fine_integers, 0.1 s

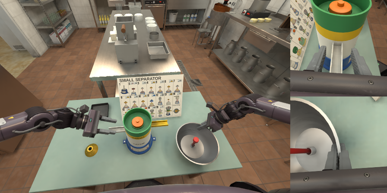R 410 -352 96, 8 46 -88, 81 -55 -22, 3. L 399 120 214, 0 -86 -50, -100 0 0, 48. Base. Camera 133 -8 722, 66 -6 -75, -9 -100 0
41034,-35153,9644,-24366,-12097,-3947,255,39892,12045,21405,15892,-15866,9133,4769,0,0,0

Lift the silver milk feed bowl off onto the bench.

40949,-35183,7955,-24320,-12031,-3774,0,39853,12058,21371,15878,-15856,9138,4769,-20,18,-2
